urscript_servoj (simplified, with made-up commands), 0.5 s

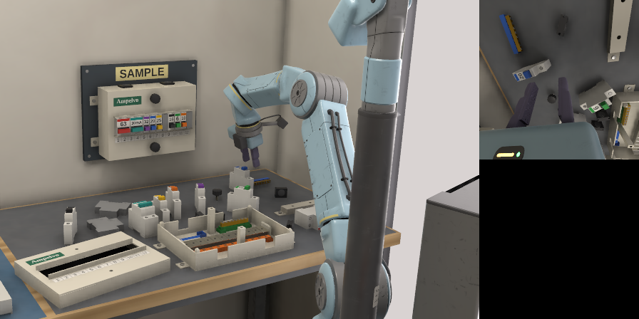R joints 40 38 22 71 -55 81 -112, 584 -338 110, 0 -30 -95, -97 23 -8, 35. Torso joints 392. Base. Camera -511 980 621, 63 -72 -28, -75 -66 4
servoj([0.7055, 0.6664, 0.3883, 1.2396, -0.9604, 1.4137, -1.9487])
rq_move(131)
set_torso([0.392])
set_base([0.000, 0.000, 0.0000])

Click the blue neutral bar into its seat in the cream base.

servoj([0.6447, 0.9525, 0.2673, 0.7299, -1.0835, 1.5285, -2.1765])
set_base([0.000, 0.000, 0.0002])
